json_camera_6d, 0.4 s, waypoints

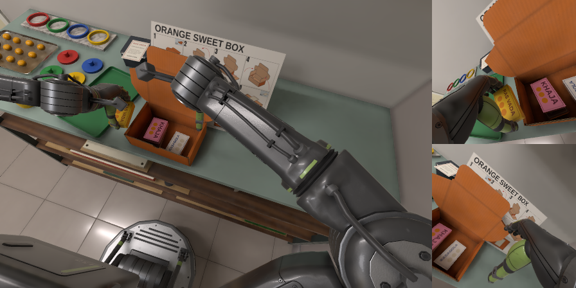R -24 -93 523, -7 45 89, 29 -84 45, 96, tips 15 -13 123, 21 105 124, 4 107 125, -12 107 122, -28 101 104. L -294 -98 626, -6 44 90, -10 89 -45, 83, tips 16 1 124, 21 -96 125, 4 -97 125, -12 -97 122, -28 -93 108. Base. Camera 1510, 6 -46 -89
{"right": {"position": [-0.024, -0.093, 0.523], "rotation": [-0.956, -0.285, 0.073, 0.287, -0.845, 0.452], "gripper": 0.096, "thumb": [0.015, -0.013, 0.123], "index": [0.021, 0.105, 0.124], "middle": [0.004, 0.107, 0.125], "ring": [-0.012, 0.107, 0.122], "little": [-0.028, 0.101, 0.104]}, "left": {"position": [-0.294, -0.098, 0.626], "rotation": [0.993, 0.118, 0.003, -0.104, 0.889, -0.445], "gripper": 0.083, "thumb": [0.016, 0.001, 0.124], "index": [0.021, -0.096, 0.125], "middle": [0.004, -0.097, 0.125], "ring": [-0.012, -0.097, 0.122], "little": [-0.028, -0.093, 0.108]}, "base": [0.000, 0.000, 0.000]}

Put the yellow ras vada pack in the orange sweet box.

{"right": {"position": [-0.023, -0.093, 0.523], "rotation": [-0.955, -0.286, 0.071, 0.287, -0.845, 0.451], "gripper": 0.096, "thumb": [0.015, -0.013, 0.123], "index": [0.022, 0.106, 0.124], "middle": [0.004, 0.107, 0.125], "ring": [-0.012, 0.107, 0.121], "little": [-0.029, 0.104, 0.102]}, "left": {"position": [-0.206, -0.073, 0.621], "rotation": [0.971, 0.230, -0.061, -0.233, 0.867, -0.441], "gripper": 0.068, "thumb": [0.015, -0.013, 0.125], "index": [0.020, -0.086, 0.126], "middle": [0.004, -0.094, 0.125], "ring": [-0.012, -0.096, 0.122], "little": [-0.028, -0.093, 0.108]}, "base": [0.000, 0.000, 0.000]}
